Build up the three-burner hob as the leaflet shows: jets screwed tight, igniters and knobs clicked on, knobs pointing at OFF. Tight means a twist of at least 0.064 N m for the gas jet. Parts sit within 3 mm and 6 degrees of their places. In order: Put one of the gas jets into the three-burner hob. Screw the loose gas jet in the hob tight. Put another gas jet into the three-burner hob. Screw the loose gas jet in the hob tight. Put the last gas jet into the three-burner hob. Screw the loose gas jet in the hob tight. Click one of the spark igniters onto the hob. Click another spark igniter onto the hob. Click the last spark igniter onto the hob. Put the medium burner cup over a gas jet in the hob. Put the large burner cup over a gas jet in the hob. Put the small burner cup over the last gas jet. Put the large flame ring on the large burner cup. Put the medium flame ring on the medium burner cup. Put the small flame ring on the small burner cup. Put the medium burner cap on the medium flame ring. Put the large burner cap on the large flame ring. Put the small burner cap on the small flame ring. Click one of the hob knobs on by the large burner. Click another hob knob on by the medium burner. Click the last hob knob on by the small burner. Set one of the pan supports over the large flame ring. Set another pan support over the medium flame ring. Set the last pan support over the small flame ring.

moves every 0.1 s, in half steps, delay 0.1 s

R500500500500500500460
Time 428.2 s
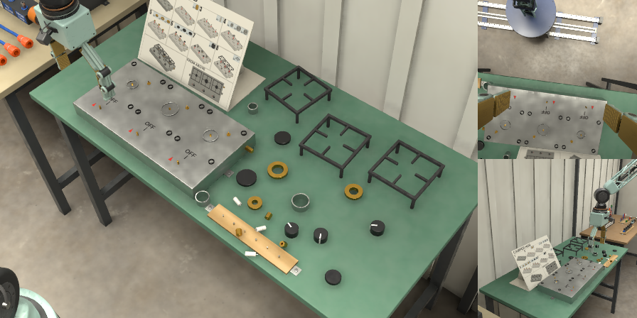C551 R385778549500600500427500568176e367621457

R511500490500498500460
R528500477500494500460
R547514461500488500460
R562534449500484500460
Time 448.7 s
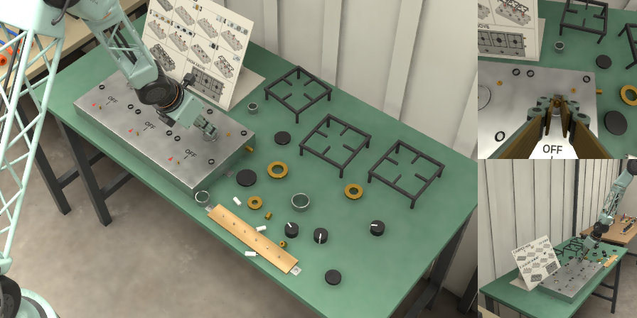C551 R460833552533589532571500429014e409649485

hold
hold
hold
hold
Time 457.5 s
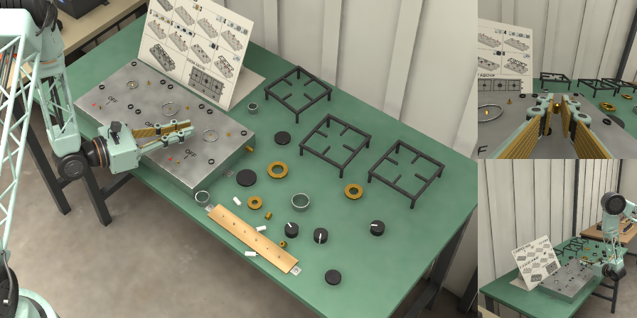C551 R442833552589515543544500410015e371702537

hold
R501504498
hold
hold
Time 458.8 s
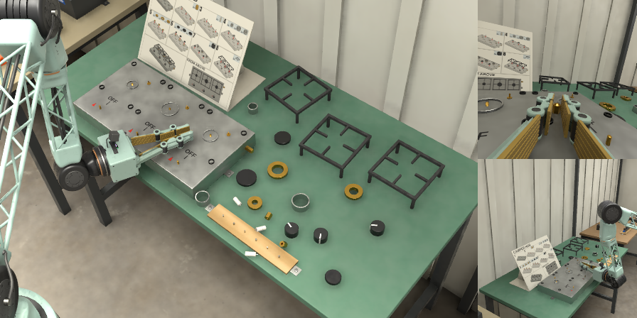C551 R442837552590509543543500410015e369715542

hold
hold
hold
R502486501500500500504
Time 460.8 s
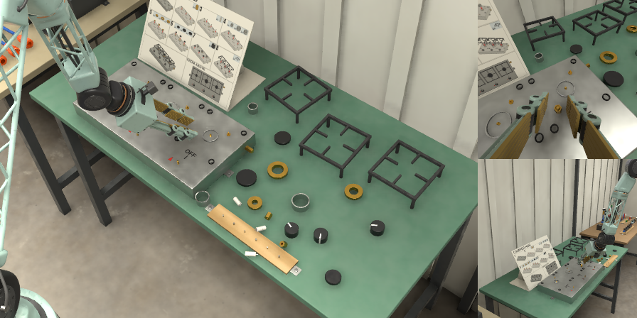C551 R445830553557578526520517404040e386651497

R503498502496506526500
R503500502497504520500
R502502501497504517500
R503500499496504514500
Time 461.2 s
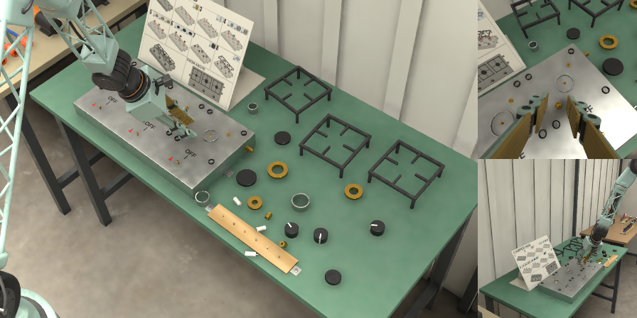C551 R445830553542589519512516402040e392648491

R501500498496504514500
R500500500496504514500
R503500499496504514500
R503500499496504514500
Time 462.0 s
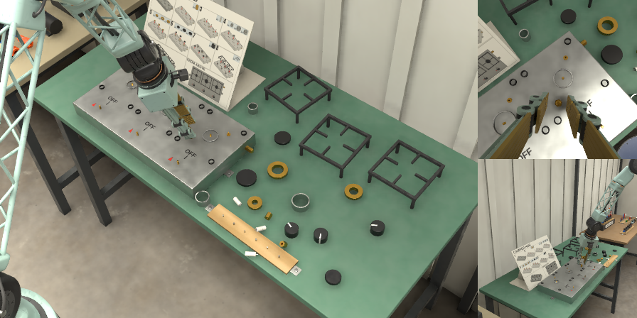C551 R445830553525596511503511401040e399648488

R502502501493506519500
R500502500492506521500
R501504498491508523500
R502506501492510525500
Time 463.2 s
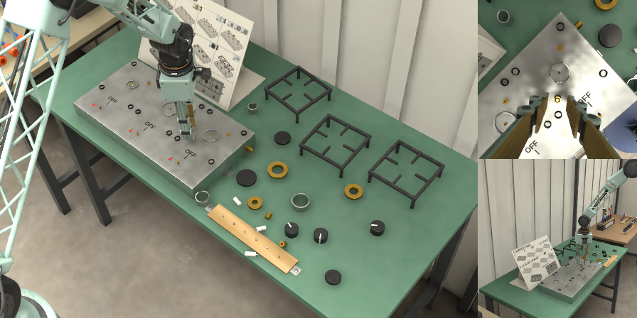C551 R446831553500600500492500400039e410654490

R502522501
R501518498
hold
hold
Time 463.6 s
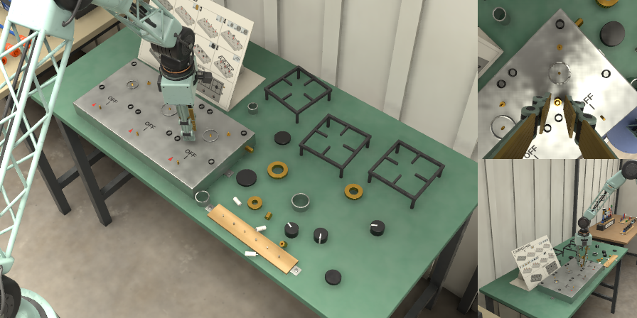C551 R446835553500600500492500400029e411656492

hold
R500500500500500500471
hold
hold
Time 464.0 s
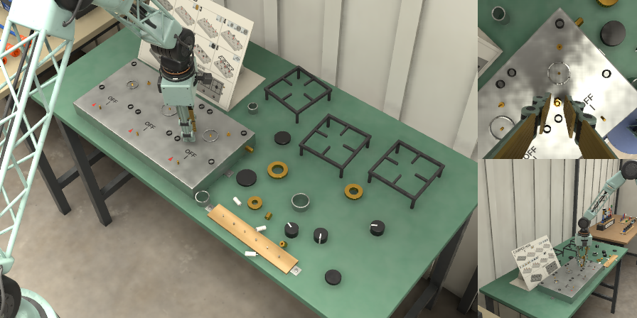C551 R446836553500600500492500400029e412656492

hold
hold
hold
hold
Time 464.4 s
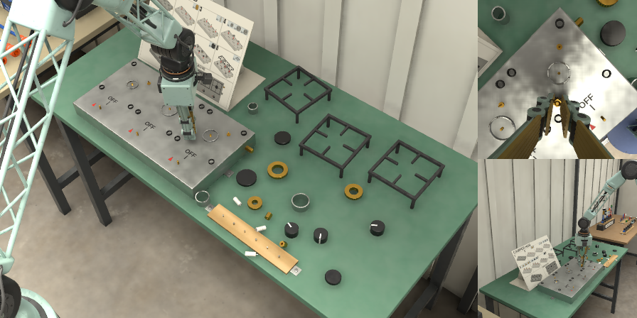C551 R446836553500600500492500400014e412656492

hold
R512488500500496500500
R528476501500490500500
R552476499500482500500
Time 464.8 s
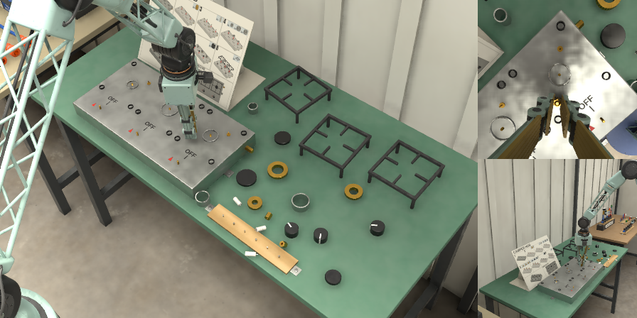C551 R448834553500600500494500400014e412656492

R569488498500478500500
R559504499500482500500
R538512500500488500500
hold
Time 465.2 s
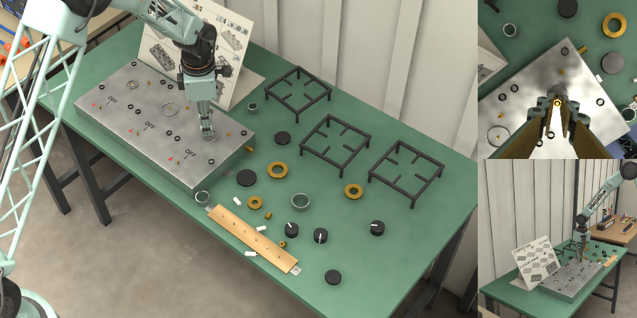C551 R460833553498600500507500400014e418658489

R503502499
hold
hold
R502504501
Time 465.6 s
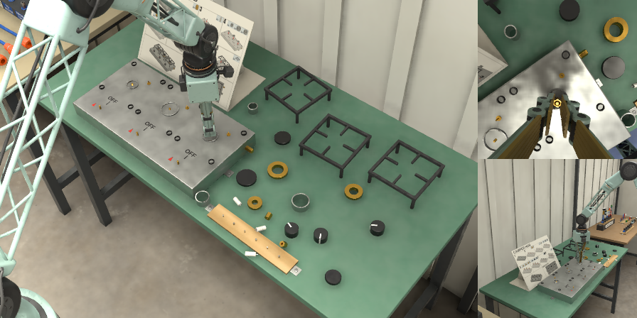C551 R461833553500600500509500400014e419658489

R502508501
R502510501501500498500
R500508500
R500504500
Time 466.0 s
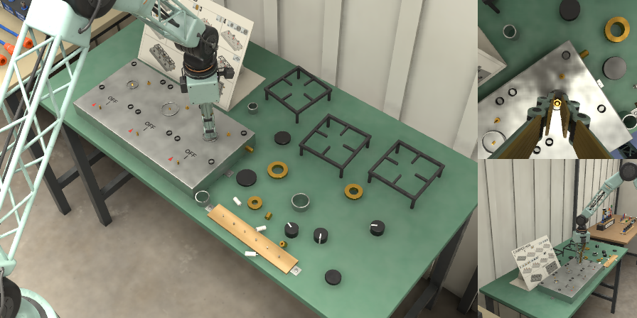C551 R461835553500600500509500400014e420659490

hold
hold
R500502500500534500500
R500502500500568500500
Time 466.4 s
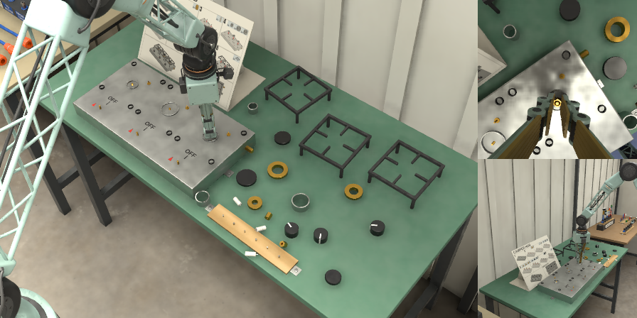C551 R461835553500600500506500400014e420659490

R500502500500582500500
R500502500500582500500
R500502500502582501500
R500502500500582500500
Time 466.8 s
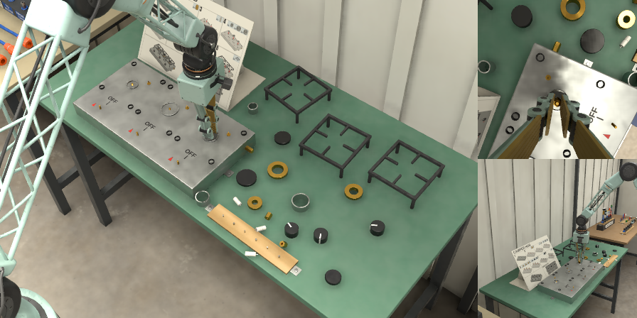C551 R461835553500600500448500414014e419659490

R502502501500582500500
R502502501500582500500
R502502501502582501500
R502502501502582501500
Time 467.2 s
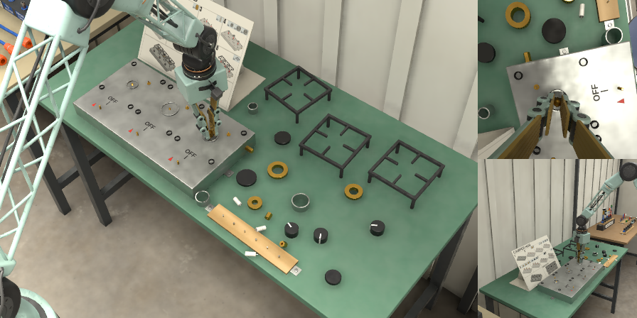C551 R461835553501600500408501460014e419659490

R502502501502582501500
R502502501500582500500
R502502501500582500500
R502502501501582498500
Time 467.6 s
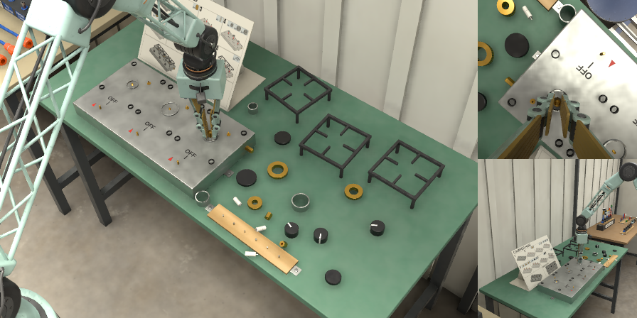C551 R461835553500600499402500521014e420660491

R502502501502582501500
R502502501502582501500
R502502501501582498500
R502502501500580500500
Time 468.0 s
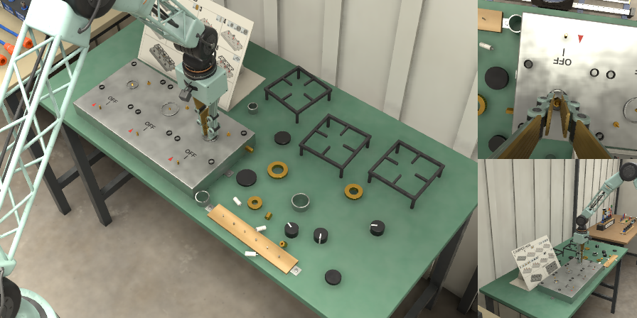C551 R461835553500600500433500574014e420660490

R502502501502580501500
R503502499502582501500
R503502499500582500500
R503502499500582500500
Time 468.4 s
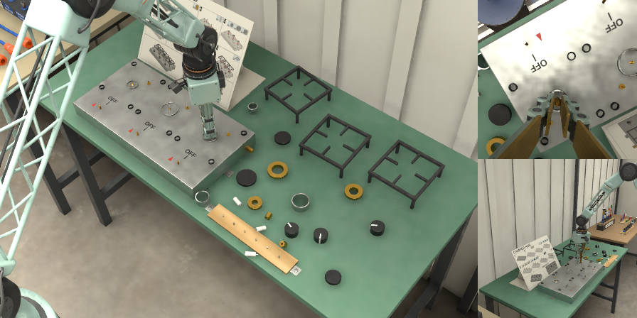C551 R461835553500600500487500599014e420660490

R503502499501582498500
R503502499500582500500
R503502499500582500500
R503502499500582500500
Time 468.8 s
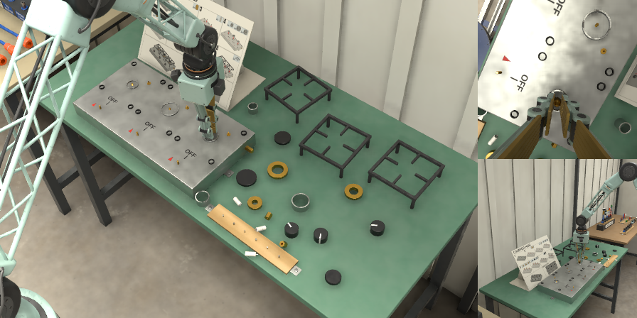C551 R461835553500600500547500588014e420660491

R503502499500582500500
R503502499500582500500
R503502499501582498500
R503502499501582498500
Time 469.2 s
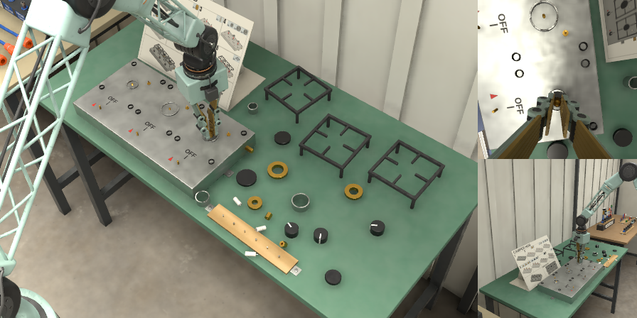C551 R461835553500600500590500544014e420660491

R503502499500582500500
R503502499500582500500
R501502498501582498500
R501502498501566498500
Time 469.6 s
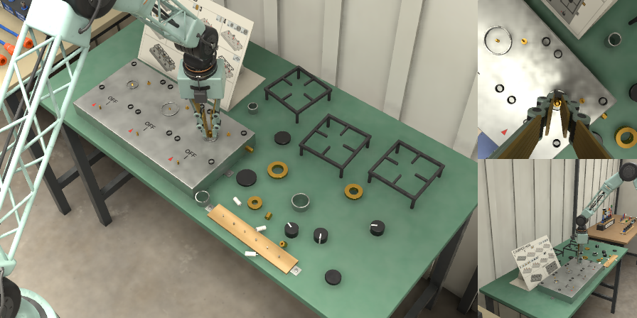C551 R461835553500600500599500484014e420660491

R501502498500534500500
hold
hold
R501502498500498500511
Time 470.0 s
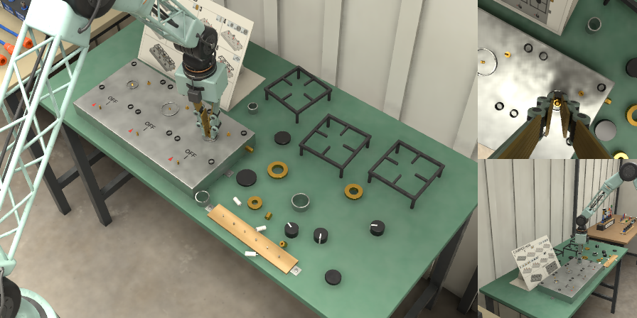C551 R461835553501600500592500462014e420660490

hold
hold
R500500500500500500500
R500498500500496500500
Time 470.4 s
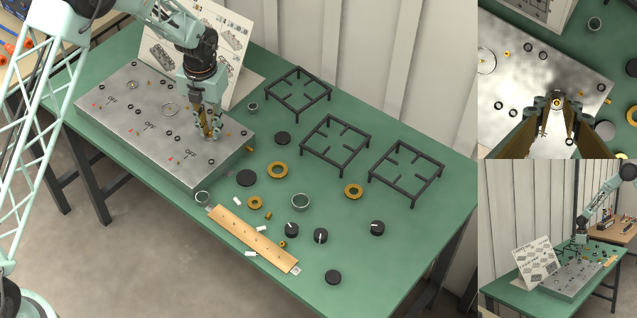C551 R461836553500600500593500462025e420660490

R500498500500468500500
R500500500500438500500
R500500500500420500500
R500500500500416500500
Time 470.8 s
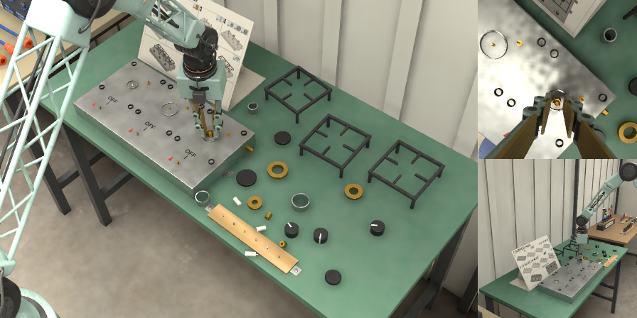C551 R461835553500600500600500492025e420660490

R500500500500418500500
R500500500500418500500
R500500500498418499500
R500500500498418499500
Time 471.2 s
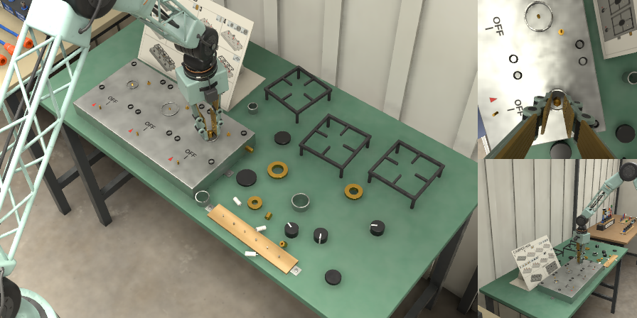C551 R461835553500600500585500553025e420660490

R500500500500418500500
R500500500500418500500
R500500500500418500500
R500500500500416500500
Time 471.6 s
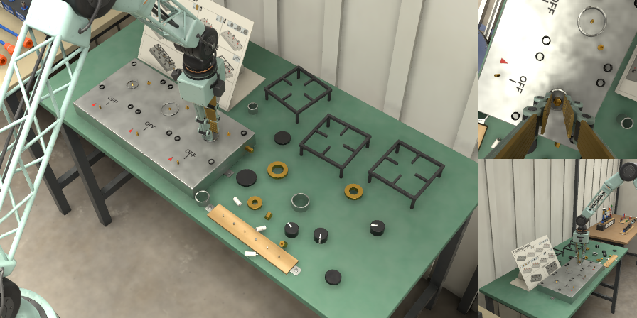C551 R461835553500600500539500592025e420660490

R500500500500416500500
R500500500500418500500
R500502500500418500500
R500500500500418500500
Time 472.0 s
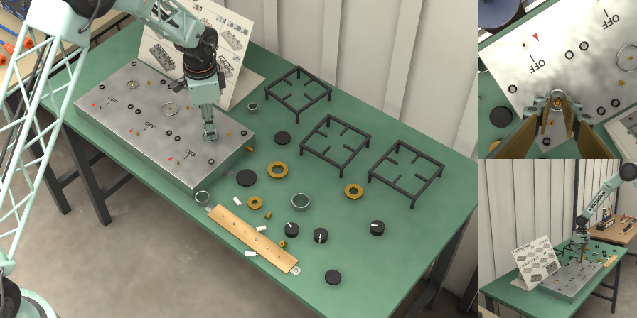C551 R461835553500600500477500597025e420660490

R500500500500418500500
R500500500500418500500
R500500500500418500500
R500500500498418499500
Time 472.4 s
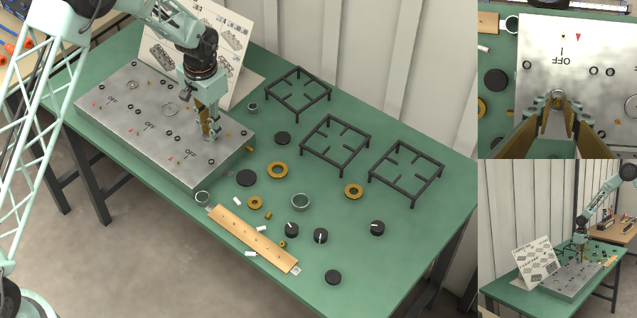C551 R461835553500600500425500566025e420660490

R500500500498418499500
R500500500500418500500
R500500500500418500500
R500500500500418500500
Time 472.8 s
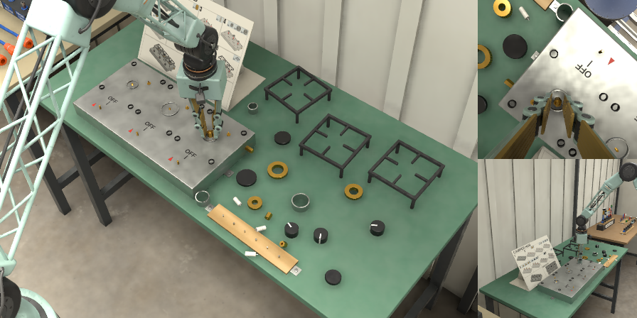C551 R461835553500600500400500510025e420660491

R500500500500418500500
R501500498500418500500
R500500500500418500500
R500500500500418500500
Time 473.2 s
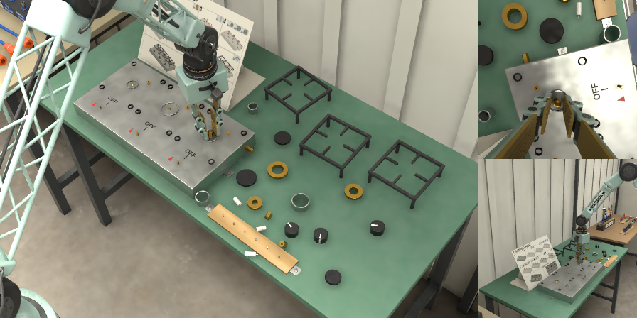C551 R461835553500600500414500450025e420660490

R500500500500418500500
R500500500500416500500
R500500500500416500500
R500500500500418500500
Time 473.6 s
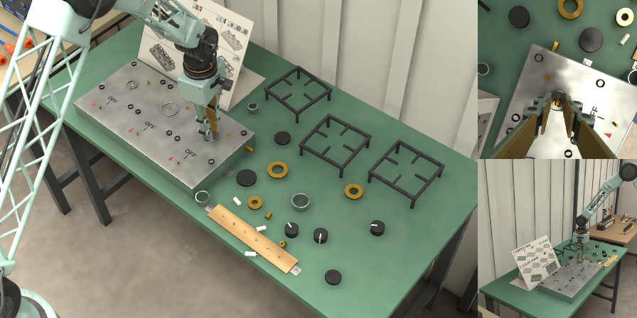C551 R461835553500600500460500409025e420660491

R500500500500418500500
R500500500500432500500
R500500500500462500500
hold
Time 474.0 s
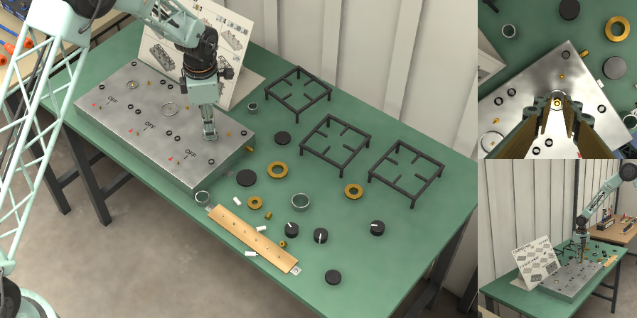C551 R461835553500600500512500401025e420660491

hold
R500500500500502500475
hold
hold
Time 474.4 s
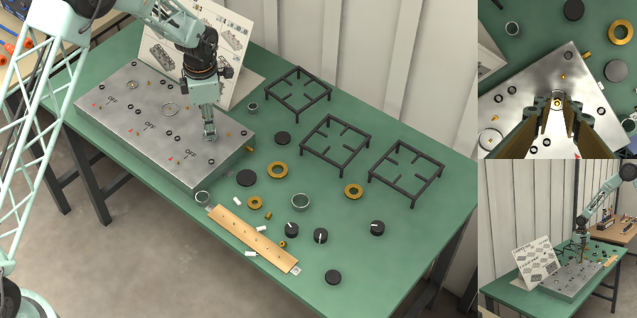C551 R461835553500600500514500401023e420660491

hold
hold
hold
R500500500500512500500
